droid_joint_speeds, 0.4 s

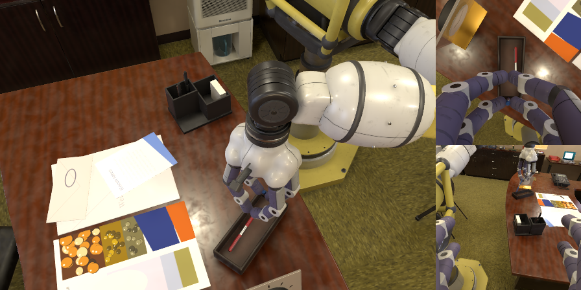R joints 58 38 9 138 -64 94 -82, 396 -216 340, 19 89 -41, 98 -17 9, 202, tips 29 -117 235, 29 116 235, -29 116 235, -29 -116 235. L joints 133 56 -113 92 -71 98 -35, 702 545 182, 6 2 -100, 37 -93 0, 0, tips 29 10 234, 29 -13 234, -29 -16 235, -29 15 235. Torso joints 363. Camera 996 908 1025, -29 -52 -80, -84 53 -5

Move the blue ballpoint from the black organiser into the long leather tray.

[0.00, 0.00, 0.00, 0.00, 0.00, 0.00, 0.00, 0.00, 0.000, 0.000, 0.000, 0.000, 0.000, 0.000, 0.000, 0.000, 0.000, 0.000, 0.000, 0.000, -0.06, 0.02, -0.05, 0.08, -0.04, -0.12, 0.01, 1.00, 0.000, 0.000, 0.000, 0.000, 0.000, 0.000, 0.000, 0.000, 0.000, 0.000, 0.000, 0.000, 0.000]
